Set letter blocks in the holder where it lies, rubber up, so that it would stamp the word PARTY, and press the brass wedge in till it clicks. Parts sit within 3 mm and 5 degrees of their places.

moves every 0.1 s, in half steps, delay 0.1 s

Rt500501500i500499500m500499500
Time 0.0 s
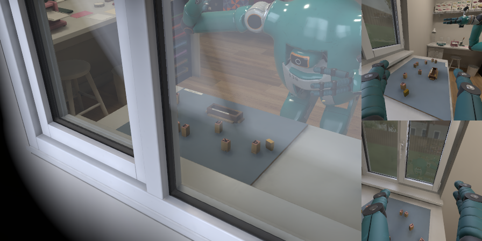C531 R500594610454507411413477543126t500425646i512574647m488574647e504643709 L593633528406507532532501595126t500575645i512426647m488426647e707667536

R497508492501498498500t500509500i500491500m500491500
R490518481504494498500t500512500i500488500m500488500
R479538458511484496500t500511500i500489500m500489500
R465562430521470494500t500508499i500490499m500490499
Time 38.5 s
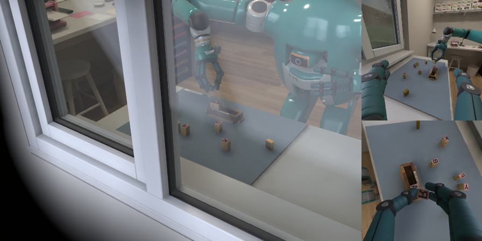C531 R522662582520586454424484437016t500484645i512514645m488519647e494613683 L593633528406507532532502595126t500575645i512426647m488426647e707667536

R545524478500440500500t500502500i500501501m500495499
R534538482500444500500t500501500m500496499
R519544490500458500500i500502501
R507540495500474500500t500501499m500497499e498518485
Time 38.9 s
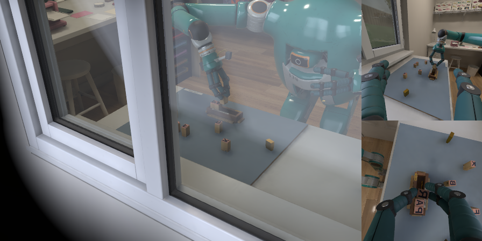C531 R531667578536586464452484414017t500483646i512514646m488519647e491621671 L593633528406507532532501595126t500575645i512426647m488426647e707667536

R500522500
R500506500i500501500
R500500500500500500500t500501500
hold
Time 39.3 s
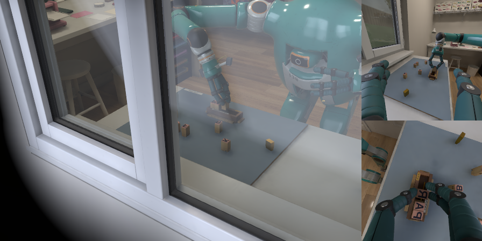C531 R532672578540586469463484409018t500482645i512516646m488519647e491624669 L593633528406507532532502595126t500575645i512426647m488426647e707667536

hold
R496502502m500498499
R492504503501502498500
R490504502503502500500
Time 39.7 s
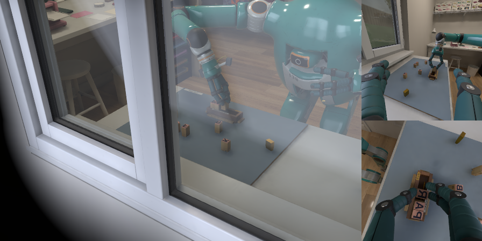C531 R531672578540586469463484409018t500482646i512516646m488519647e491624669 L593633528406507532532501595126t500575645i512426647m488426647e707667536

R490504502503502500500
R494508500i500501500m500498500
R499510502
R500512500
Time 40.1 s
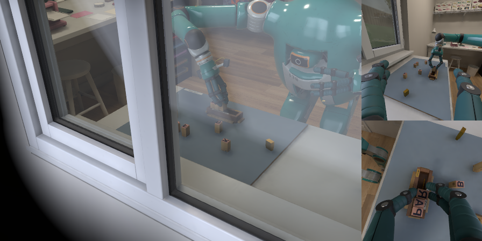C531 R530674578540586470461486409019t500482646i512516646m488519647e491624669 L593633528406507532532501595126t500575645i512426647m488426647e707667536

R500512500
R500514500
R499512502
R497510503
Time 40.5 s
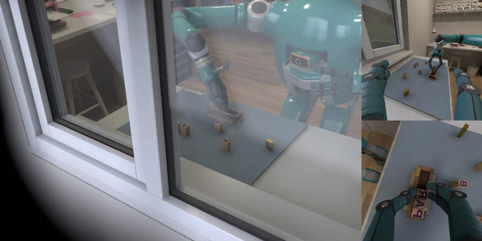C531 R530676578540586470462486409019t500482646i512517646m488519647e491625669 L593633528406507532532501595126t500575645i512426647m488426647e707667536

R495508503
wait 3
Rt500501500m500499500
Rt500501500m500501500
Rt500498500i500502500m500502500
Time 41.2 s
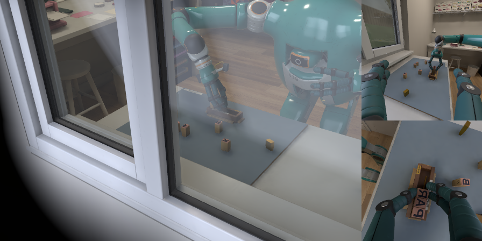C531 R529677579540586470462486409019t500482646i512517646m488519647e491626670 L593633528406507532532501595126t500575645i512426647m488426647e707667536

Rt500497500i500503500m500503500
Rt500496500i500505500m500504500
Rt500492500i500508500m500507500
Rt500485499i500515500m500514499
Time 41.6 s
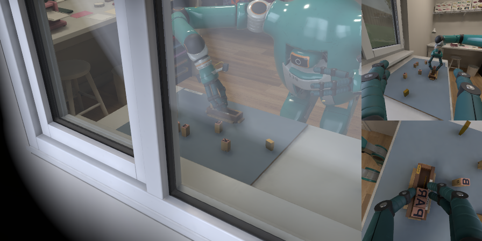C531 R529677579540586470461486409025t500479646i512520646m488522647e491626670 L593633528406507532532501595126t500575645i512426647m488426647e707667536

Rt500484499i500516500m500515499
hold
Rm500505500
Rt500498500
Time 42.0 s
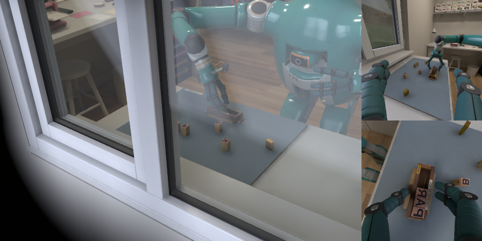C531 R529677579540586470462486409056t500463645i512535646m488536647e491626670 L593633528406507532532501595126t500575645i512426647m488426647e707667536

hold
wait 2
R500492500
R500476500
R483460501500508500500
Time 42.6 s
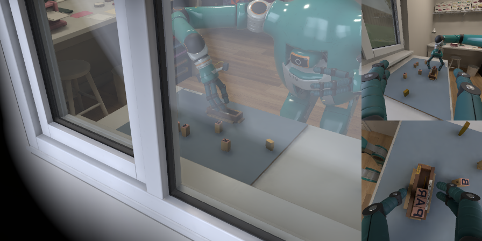C531 R529676579540586470462486409060t500461645i512538646m488538647e491625670 L593633528406507532532501595126t500575645i512426647m488426647e707667536

R453448502500522500500
R426454502499536502500
R408474502499546502500
R400490503499550502500
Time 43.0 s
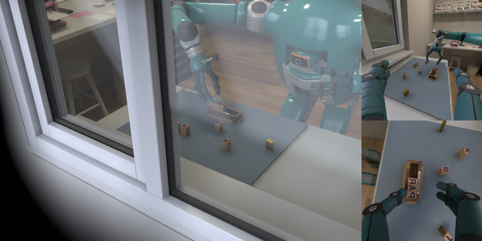C531 R517667579533587462445485418060t500461645i512538646m488538647e492620674 L593633528406507532532502595126t500575645i512426647m488426647e707667536

R397494503499550502500
R398496501499550502500
R398500501500552503500
R416508501500542503500e503488508
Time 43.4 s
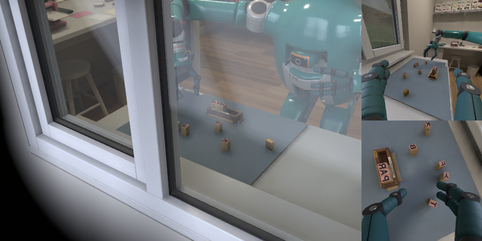C531 R495666579516586452419484444060t500461645i512538646m488538647e493618681 L593633528406507532532501595126t500575645i512426647m488426647e707667536

R452518500500524503500e502492504
R482518500499510502500e500500500
R494510500e499508502
Re500504500
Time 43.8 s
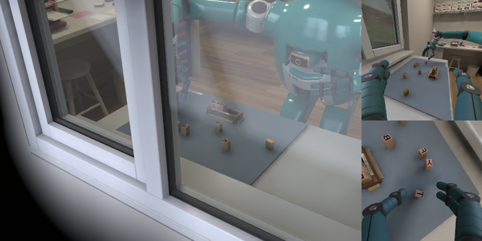C531 R486669579507586450411483458060t500461645i512538646m488538647e493617681 L593633528406507532532502595126t500575645i512426647m488426647e707667536

hold
hold
hold
hold
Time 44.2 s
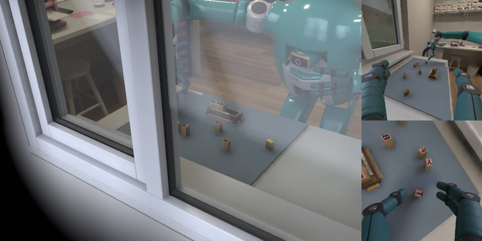C531 R486669579507586450411483458060t500461645i512538646m488538647e493617682 L593633528406507532532501595126t500575645i512426647m488426647e707667536

R500512500t500504500i500496500m500496500
R500524500t500512500i500488500m500488500
R500540503t500512500m500488500
R500548503500502500500t500512500i500488500m500488500
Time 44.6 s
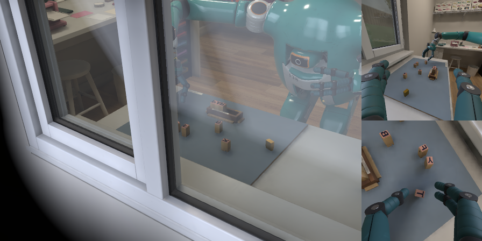C531 R486672579507586450411483458046t500468645i512531647m488531647e493618682 L593633528406507532532502595126t500575645i512426647m488426647e707667536

R500542500t500512500i500488500m500488500
R500530500t500504499i500497499m500496499
R500516500t500514495i500489497m500488496
Rt500502500i500499500m500498500
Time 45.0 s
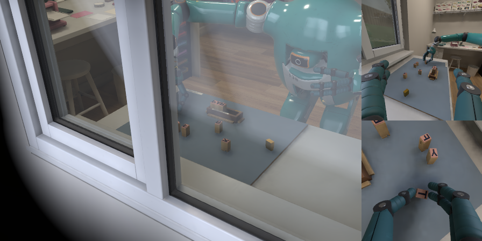C531 R486680579507586450411483459024t500479645i512521646m488520646e493621682 L593633528406507532532501595126t500575645i512426647m488426647e707667536

Rt500512496i500490497m500490497
R500500500t500521491i500485494m500481493
Rt500525487i500481492m500477490
Rt500519490i500490496m500478491
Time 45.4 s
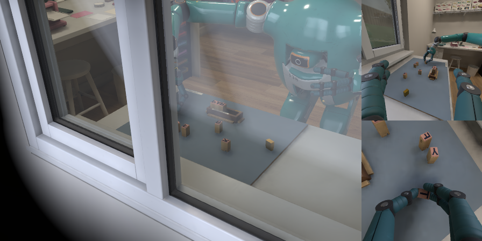C531 R486681579507586450411483459011t500486643i512508642m488519646e493621682 L593633528406507532532501595126t500575645i512426647m488426647e707667536

Rt500517492i500498500m500480493
Rt500511496i500504503m500484495
Rt500506499i500508504m500488497
R500500500t500504499m500489497
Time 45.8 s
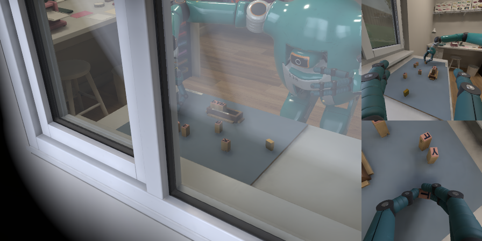C531 R486680579507586450411483459010t500487643i512508643m488520647e493621682 L593633528406507532532501595126t500575645i512426647m488426647e707667536

R500492500t500502499m500490497
R498480499t500501500m500492498
R500466500t500501500i500502500m500493498
R500458500t500501500m500493498
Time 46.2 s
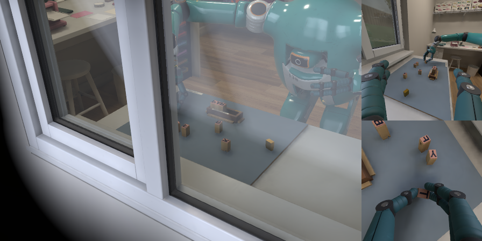C531 R485678579506586450411483459015t500484645i512513645m488519647e493620682 L593633528406507532532501595126t500575645i512426647m488426647e707667536

R501462498m500495498
R500474500m500494498
R500486500m500495498
Rm500494498
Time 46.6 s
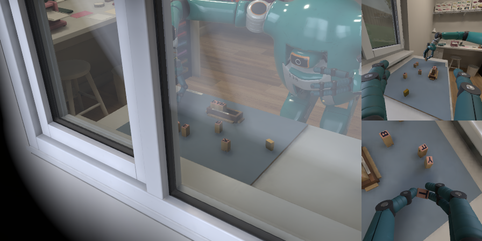C531 R486671579506586450411483459017t500483645i512515645m488518646e493618682 L593633528406507532532501595126t500575645i512426647m488426647e707667536

Rt500504498
Rt500505498i500499500m500493498
R500498500t500506498i500498500
R502484501t500507498i500497500m500492498
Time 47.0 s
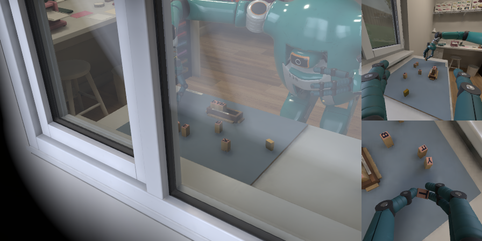C531 R486670579506586450411483459016t500483645i512515645m488518646e493618682 L593633528406507532532501595126t500575645i512426647m488426647e707667536

R508468499500496500500m500491497
R548464494500482500500
R590470491500468500500t500504499m500492498e499490492
R613482489500456500500t500503499i500501500m500493498e498496485
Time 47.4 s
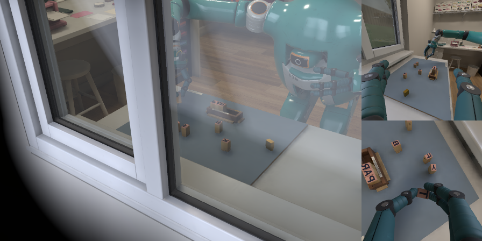C531 R492665578511586451414483451014t500484645i512512645m488519647e493617682 L593633528406507532532502595126t500575645i512426647m488426647e707667536

R620492488498448499500t500502500i500503501m500494499e495504475
R620500488498446499500t500501500m500495499
R617502488498448499500i500503501m500496499
R611520488500446497500t500501499
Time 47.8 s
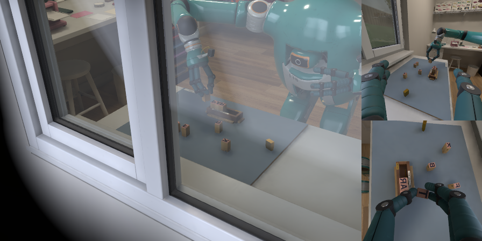C531 R518663576528586457438482423017t500482646i512514646m488518647e492617676 L593633528406507532532501595126t500575645i512426647m488426647e707667536

R594540489500450497500m500497499
R556548493498466499500i500501500
R518542497498484499500
R502524501t500503499i500499500m500496499
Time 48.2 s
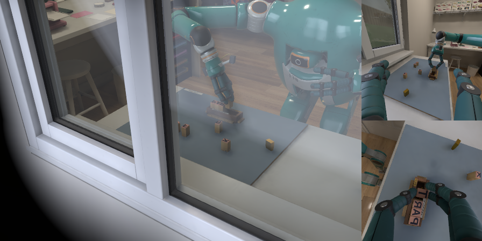C531 R535670575540585467464482409018t500482645i512516646m488518647e491624666 L593633528406507532532501595126t500575645i512426647m488426647e707667536

Rt500505499m500495499
R500500500500500500500t500506498i500498499m500494498
hold
R498500499t500502499i500501500m500495498
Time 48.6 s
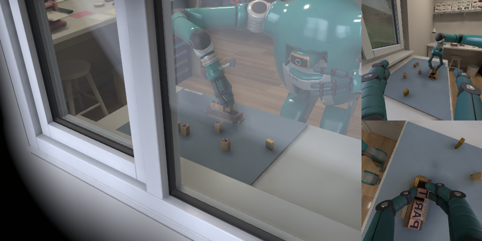C531 R535672575541585468465482408016t500483645i512514646m488518647e491626666 L593633528406507532532502595126t500575645i512426647m488426647e707667536

R496500502t500501500m500496499
R495502503502502501500
R493504502502504501500t500504499i500499500m500495498
R493504502502504501500i500499500
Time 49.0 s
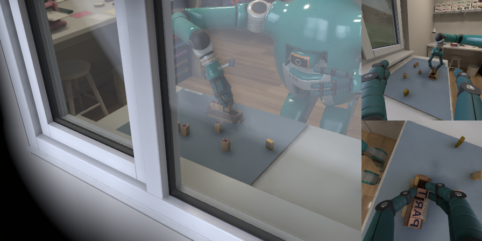C531 R534673575540586468464483408018t500482645i512515646m488518647e491626666 L593633528406507532532501595126t500575645i512426647m488426647e707667536

R496506502t500503499m500495499
R499508502i500501500m500496499
R500512500t500502499
R500514500m500497499
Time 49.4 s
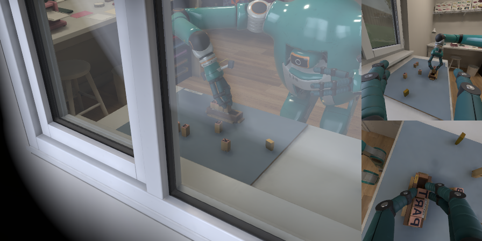C531 R533674575540586468463483409017t500482645i512515646m488518647e491626667 L593633528406507532532501595126t500575645i512426647m488426647e707667536

R499514502t500501500
R499510502t500503499m500495498
R496508502t500504499i500499500m500494498
R496508502m500495499
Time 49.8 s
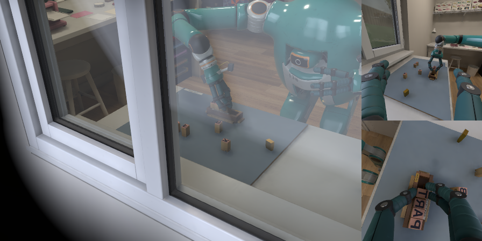C531 R533677576540586468463483409018t500482645i512516646m488518647e491627667 L593633528406507532532501595126t500575645i512426647m488426647e707667536

Rt500505499
R499502502
Rt500503499
Rt500502499i500501500m500496498
Rt500501499m500497499
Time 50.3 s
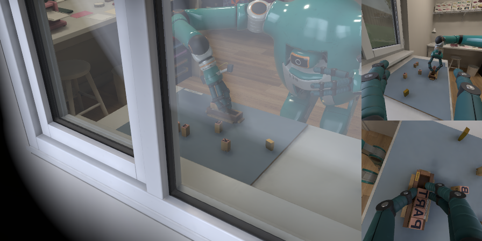C531 R533678576540586468463483409017t500483646i512515646m488518647e491627668 L593633528406507532532501595126t500575645i512426647m488426647e707667536

Rt500501500i500501500m500499500
Rt500499500m500501500
Rt500498500i500502500m500502500
Rt500497500i500503500m500504500
Rt500496500i500505500m500505500
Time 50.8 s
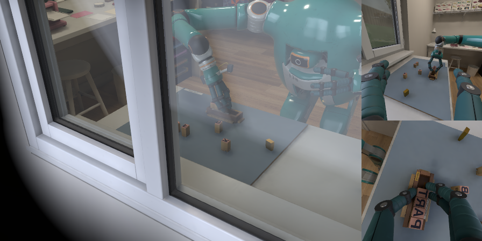C531 R533678576540586468463483409020t500481646i512516646m488519647e491627668 L593633528406507532532501595126t500575645i512426647m488426647e707667536

Rt500489500i500512501m500511500
Rt500487500i500514501m500511500
hold
Ri500507500
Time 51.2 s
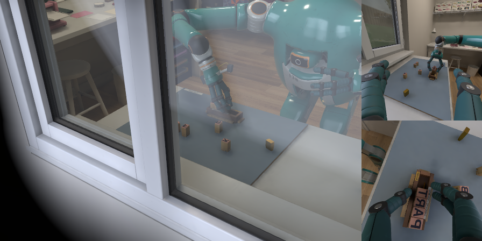C531 R533678576540586468463483409043t500469646i512528647m488530647e491627668 L593633528406507532532501595126t500575645i512426647m488426647e707667536

Ri500503500
hold
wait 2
R500496500
R500482500
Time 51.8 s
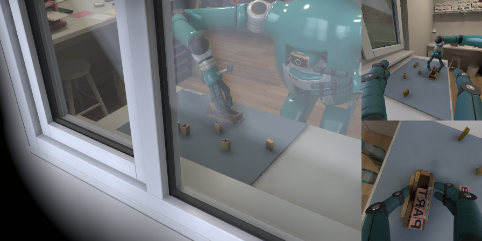C531 R533678576540586468463483409050t500466646i512532647m488533647e491627668 L593633528406507532532501595126t500575645i512426647m488426647e707667536

R494468498500502500500
R466454484500508500500
R436448470500516500500e501476490
R412464461500524500500
